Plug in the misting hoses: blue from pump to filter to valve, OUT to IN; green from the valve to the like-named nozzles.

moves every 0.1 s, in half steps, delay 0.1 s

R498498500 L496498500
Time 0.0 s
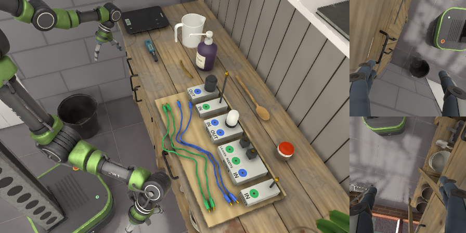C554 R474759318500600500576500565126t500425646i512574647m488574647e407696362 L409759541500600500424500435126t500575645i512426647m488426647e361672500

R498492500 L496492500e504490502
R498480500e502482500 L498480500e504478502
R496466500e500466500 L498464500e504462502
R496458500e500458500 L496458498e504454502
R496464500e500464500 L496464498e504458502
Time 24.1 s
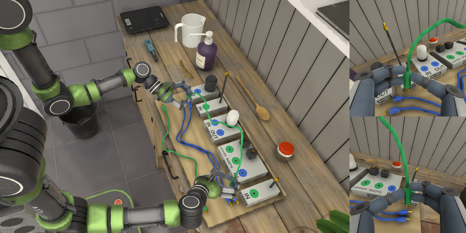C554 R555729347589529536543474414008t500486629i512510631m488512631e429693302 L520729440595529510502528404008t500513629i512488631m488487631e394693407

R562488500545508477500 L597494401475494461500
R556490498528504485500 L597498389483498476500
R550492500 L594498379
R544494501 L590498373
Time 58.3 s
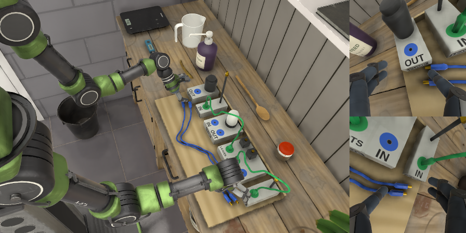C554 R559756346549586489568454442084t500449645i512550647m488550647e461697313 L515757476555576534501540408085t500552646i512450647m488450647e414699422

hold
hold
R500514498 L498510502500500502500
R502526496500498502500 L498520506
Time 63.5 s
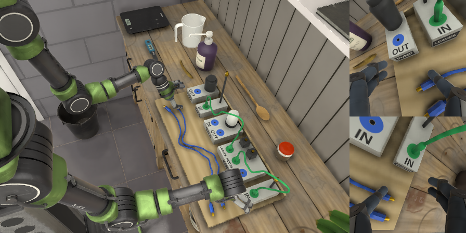C554 R559756336549587489568454442084t500449645i512550647m488550647e460698310 L509758467554576535501541409084t500551645i512450647m488450647e406701416

hold
hold
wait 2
R498494498 L498494498
R498486498e502486500 L498484498e502486502
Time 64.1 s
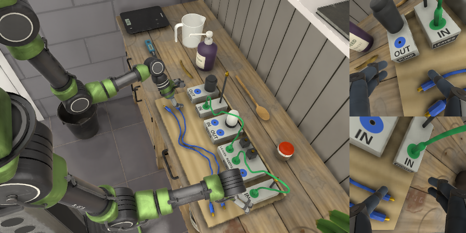C554 R559756336549587489568454442084t500449645i512550647m488550647e460698310 L509757467554576535501541409084t500551645i512450647m488450647e406701416

R498476500e502476500 L498476498e502476502
R498474500e502472502 L498474500e504472502
hold
hold
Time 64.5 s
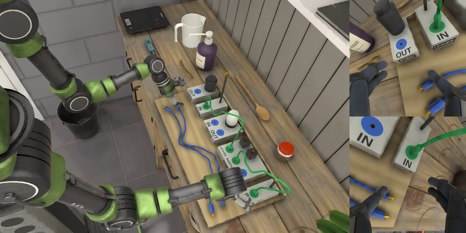C554 R559753336549587489568454442084t500449645i512550647m488550647e460694310 L509754467554576535501541409084t500551645i512450647m488450647e406698416

hold
hold
R494500500498490504500t500506500i500495500m500495500 L496500494500508508500t500493499i500505500m500506500
R490504502496480508500t500512492i500488493m500489493 L494502490500516516500t500487491i500512492m500512493
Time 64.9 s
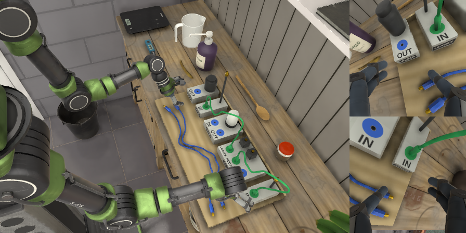C554 R559753336549587489569454443082t500450646i512550647m488549647e460694310 L509754467554577534500541409083t500550645i512451647m488450647e407698416

R486508504494474512500t500512491i500489492m500489492 L494506488501524522500t500487490m500512492
R484508504494470514500t500513485i500487485m500487485 L494508488501526524500t500486486i500513485m500513485
R484510506494468516500t500511489i500489488m500489488 L496508488501528526500t500488491i500511489m500511489
R484510506492468516500t500511493i500489492m500489492 L494508486499528526500t500489494i500511492m500511492
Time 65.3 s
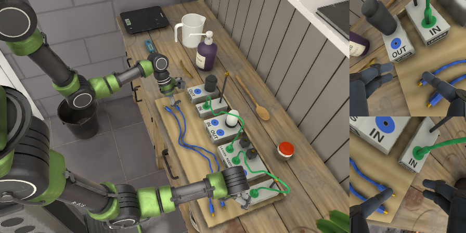C554 R557754337544590494580458456049t500467632i512533633m488532633e463693311 L508755465548583528482541410048t500532632i512468633m488468633e411696418

R484510506492468516500t500510497i500490497m500490497 L494508486499528526500t500490498i500510497m500510497
R484512506492468516500t500508499i500489499m500489499 L494510486499528526500t500494499i500511499
R482512505494468516500t500504498i500497499m500497499 L496510486501528526500t500495500i500505500m500505500
R484512506494468514500t500503500i500498500m500498500 L496510486501530526500t500495500i500505500m500505500
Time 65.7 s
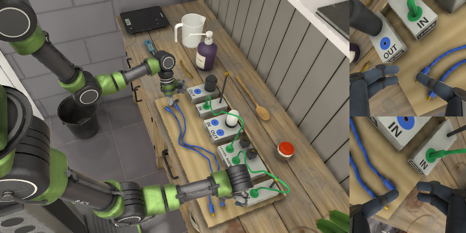C554 R555756338537593497588463471029t500476629i512522630m488522630e466692312 L507757463541589522466537414029t500524629i512478630m488477631e416695421

R484512504494468516500t500503499i500498499m500498499 L496510486501530526500t500498500i500501500m500501500
R484514506492470516500t500508497i500493498m500493498 L494512486501528526500t500494497i500505498m500505498
R484512506492470516500t500501500i500499500m500499500 L494512484501528526500t500498499i500501499m500502499
R482514507492468516500t500505498i500496499m500496499 L496512484501528526500t500494497i500504498m500505498
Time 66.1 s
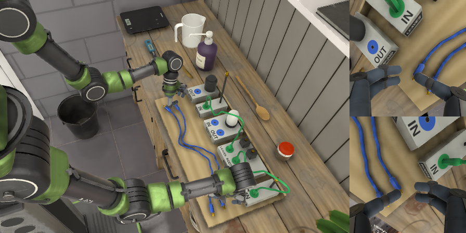C554 R552759340529596499595472490020t500482627i512518629m488518629e470690314 L506759460530594516445531422020t500518628i512482629m488481630e424692424

R484514506494468514500t500498502i500501501m500501501 L494512486501528526500t500500501i500500501m500500501
R484514506494468514500t500503499i500497499m500497499 L496512486501528526500t500502501i500499501m500500501
R484516506494468514500t500507497i500494498m500494498 L496514486501528526500t500503502
R484516506492468516500t500500501i500500501m500500501 L494514484501528526500i500499501
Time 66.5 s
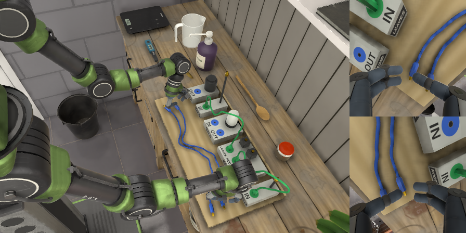C554 R550762341521598501598479507016t500484627i512516629m488516629e474688316 L506762458518597513430522432020t500519629i512482630m488482630e431689425

R484516506492468516500t500497503i500502502m500502502 L496514484501528526500
R484514506494470514500 L494514486501528524500
R488510504496478510500 L496510490501520518500
hold
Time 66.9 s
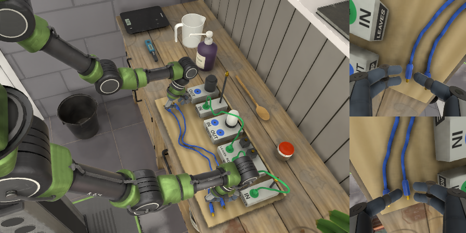C554 R548764342513599500596488524020t500481630i512518630m488518631e478685319 L505764456507599511419512443021t500519629i512481631m488482630e438685426

R494500500t500499500
hold
hold
hold
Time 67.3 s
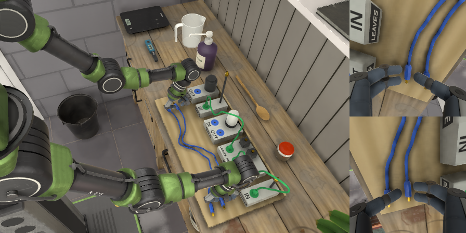C554 R547764342512599500596489526021t500480630i512518631m488518631e478685319 L505764456506599511417511445021t500519629i512481631m488482630e439684426

R500510500494500512500 L500510500492500508500
R502520502489500522500 L502520500487500518500
R504526502489500524500 L502526500485498520500
R502528500 L500528500
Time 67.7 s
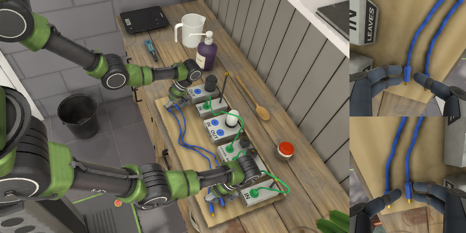C554 R547767342505600497596496526021t500480630i512518631m488518631e483681321 L505767456500600507417504444021t500519629i512481631m488482630e443681428

R496520498 L496522500
R492512496 L492512498498500502500
hold
hold
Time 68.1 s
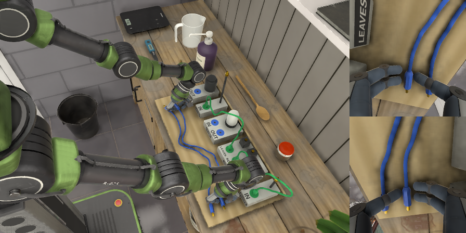C554 R548770342500600494596502526021t500480630i512518631m488518631e493672325 L505771456495600504417498444021t500519629i512481631m488482630e453671433

hold
hold
hold
hold
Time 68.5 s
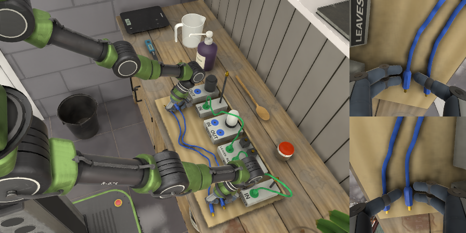C554 R548770342500600494596502526021t500480629i512518631m488518631e494671325 L505771456495600504417498444021t500519629i512481631m488482630e454670434

hold
hold
hold
hold
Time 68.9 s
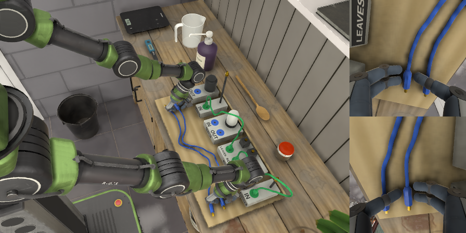C554 R548770342500600495596502526021t500480629i512518631m488518631e494671325 L505771456495600504417498444021t500519629i512481631m488482630e454670434

hold
hold
hold
hold
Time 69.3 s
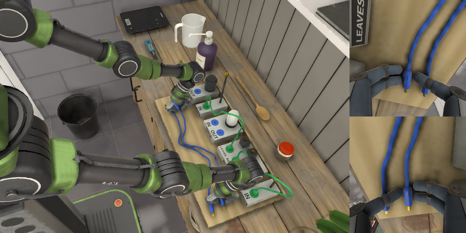C554 R548770342500600495596502526021t500480629i512518631m488518631e494671325 L505771456495600504417498444021t500519629i512481631m488482630e454670434

hold
Rt500505500i500495500m500495500 Lt500495500i500505500m500505500
hold
Rt500505500i500495500m500495500 Li500505500
Rt500505500i500495500m500495500 Lt500495500i500505500m500505500
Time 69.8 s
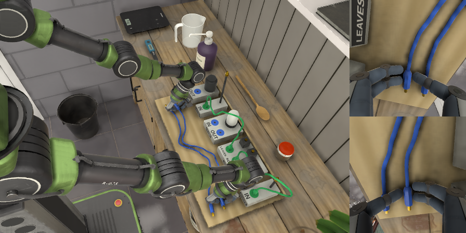C554 R548771342500600495596502526014t500484629i512515631m488515631e494671325 L505771456495600504417498444013t500515629i512485631m488485630e454670434

Rt500499500i500495500m500500499 Lt500501500i500505500m500499500
Rt500501500i500499500m500499499 Lt500501500i500505500
Rt500503498i500498498m500497498 Lt500498499i500501499m500502499
Rt500506497i500497497m500495498 Lt500495498i500501499m500504499
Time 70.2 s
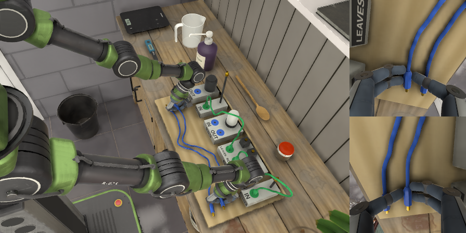C554 R548770342500600495596502526012t500485629i512512631m488514631e494671325 L505770456495600504417498444012t500516630i512489631m488485631e454670434

Rt500506497i500496498m500494498
Rt500504499i500497499m500496499 Li500501499
Rt500504499 Li500502498
Lm500503498
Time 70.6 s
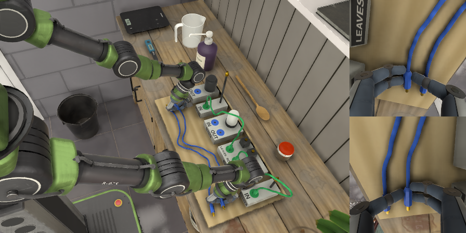C554 R548771342500600495596502526010t500486629i512512631m488513631e494671325 L505771456495600504417498444010t500514629i512488631m488486631e454670434

Rt500504498m500496498
hold
hold
hold
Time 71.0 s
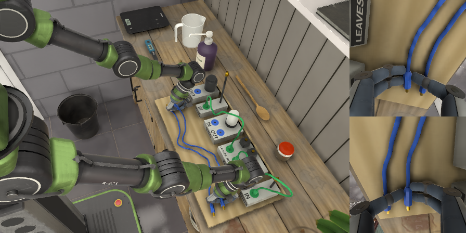C554 R548771342500600495596502526010t500486629i512512631m488514631e494671325 L505771456495600504417498444010t500514629i512488630m488486630e454670434

hold
R494494498 L494496496
L494494496
hold
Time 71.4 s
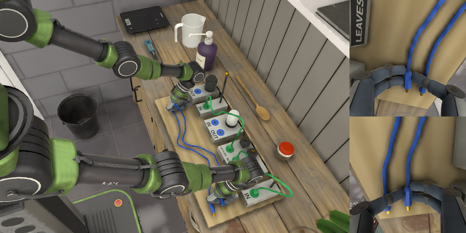C554 R548770342500600495596502526010t500486629i512512631m488514631e494671325 L505771456495600504417498444010t500514629i512488630m488486630e454671433

R494496498
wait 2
R496496498
hold
R496486498502502496500 L496488498502498496500
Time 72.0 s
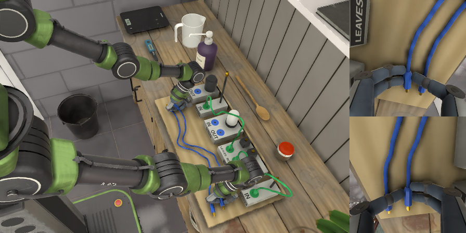C554 R547770342500600495596502526010t500486629i512512631m488514631e493672325 L505770456495600504417498444010t500514629i512488630m488486630e453672433

R496474500504506492500 L496474498504494492500
R494464500510514484500 L494464498505486482500
R492458500517522473500 L492458498509478472500
R490454500525530465500 L492454498511470462500t500496498i500503499m500504499
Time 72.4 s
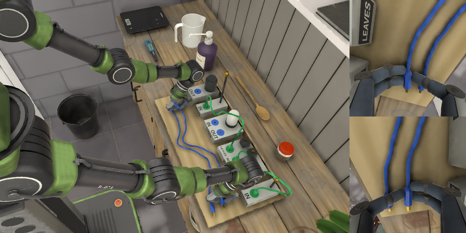C554 R548767342505600497597496522010t500486629i512512631m488514631e483682320 L505767456501600506420504440010t500514629i512488630m488486630e442681429

R490440500533534459500t500504498i500496498m500495498 L492440498513462452500t500495498
R492422502539538455500t500505497 L494422498510458446500t500495497m500504498
R494408506545542453500m500495497 L496408500508456440500i500504498
R494402512551542452500 L498402502504456436500t500495497m500505498
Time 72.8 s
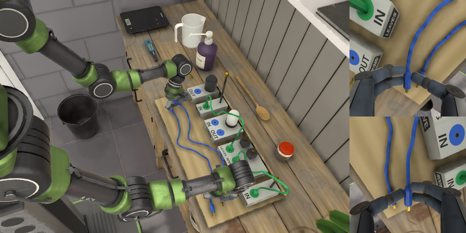C554 R547758343527596511596472501009t500486629i512512631m488513631e463693312 L505758456524596514437526427009t500513629i512488630m488487630e423693422

R495404520555540454500 L502404504502458434500
R497408526557538456500 L506408506498458432500
R501418534561536458500 L510418508494460430500
R503430540563534460500 L514430512492462430500
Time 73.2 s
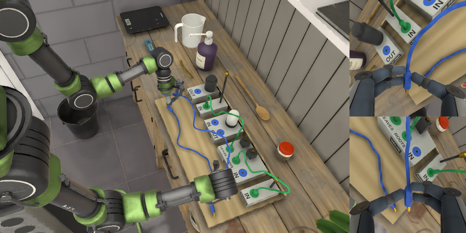C554 R547743347554580528584454470009t500487628i512512631m488513631e446698306 L506743457552582524469544416009t500513629i512488630m488487630e406698415

R507448544567530462500 L516448514488466428500
R509462548569526462500 L520462515486470428500
R512472554571522464500 L525472517484474426500
R514478562571520466500 L529478519482476427500
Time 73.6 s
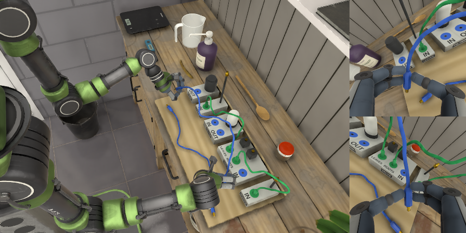C554 R549734355573554542567455441009t500487628i512512631m488514631e434699303 L510734459574560530502543410009t500513629i512488630m488487630e396699409

R516480574573516466500 L533480523480478425500
R517484588575512468500 L537482529478482425500
R513488604575508468500 L541484535478486427500
R512492618571506472500 L541488539478488431500
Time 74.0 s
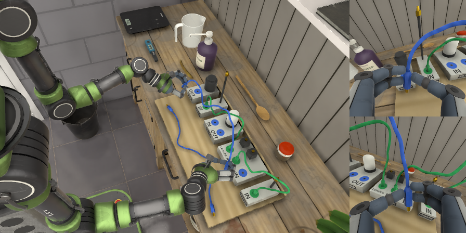C554 R552730365583525550556469423009t500487628i512512631m488514631e432699303 L515731462588534533524529407009t500513629i512488630m488487630e394699407

R506496630555504478500 L539490539480492445500
R500498640538502485500 L535492539487494460500
R490500646 L533494537
R485500651510500496500 L529494533
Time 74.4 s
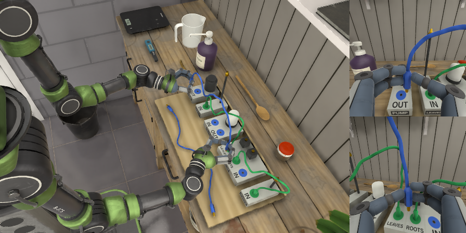C554 R554728385586497551551489414009t500487628i512512631m488514631e441699307 L522729468593509535535509407009t500513629i512488630m488487631e399699412

R481500651 L527496529498500494500
R479500651 L525498527
R478500643 L523500525
R478502631 L523500525
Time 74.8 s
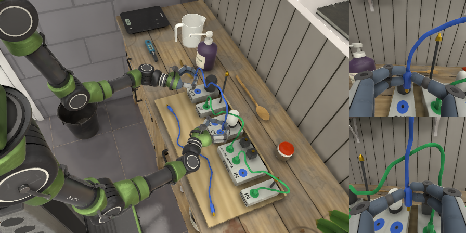C554 R551728412586493551550492414009t500487628i512512631m488513631e452695321 L528729473593504536536506407009t500513629i512488630m488487631e407697418

R481502605 L517502520
R484500577t500503499i500497498m500496498 L512500514
R489500544
hold
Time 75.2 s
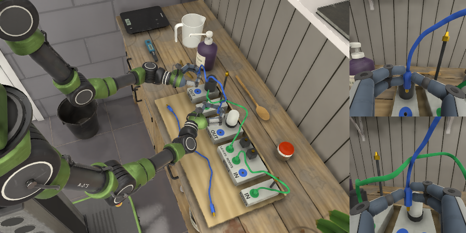C554 R549729429586493551550492414010t500487629i512513631m488513631e457691330 L531729477593504536535505407009t500513629i512488630m488487631e410696421

hold
R498498500
hold
hold
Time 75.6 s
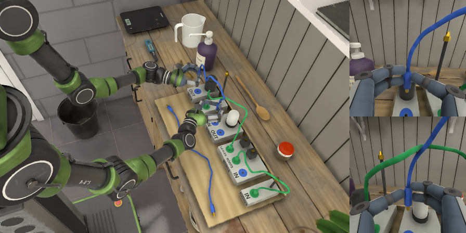C554 R548729430586493551550492414010t500486629i512513631m488513631e457691331 L531729477593504536535505407009t500513629i512488630m488487631e410696421

hold
hold
R500498496 L500498498
R502498496 L500500498
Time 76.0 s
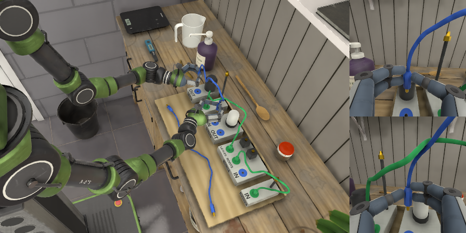C554 R549729431586493551550492414010t500486629i512513631m488513631e457691331 L531729477593504536535505407009t500513629i512488630m488487631e410696421

hold
hold
hold
hold
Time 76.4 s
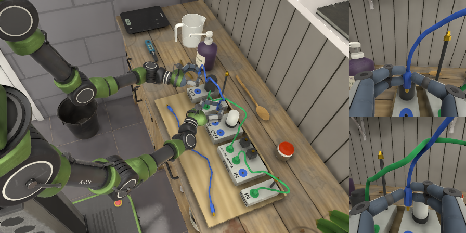C554 R549729430586493551550492414010t500486629i512513631m488513631e457691331 L531729477593504536535505407009t500513629i512488630m488487631e410696421

R498498498
R498506498e504506504 L498506496e502508502
R498524498e504522504 L500522496e502524502
R498542498e506538506 L500544498e504540504
R500560498e508546508 L500560498e506550506
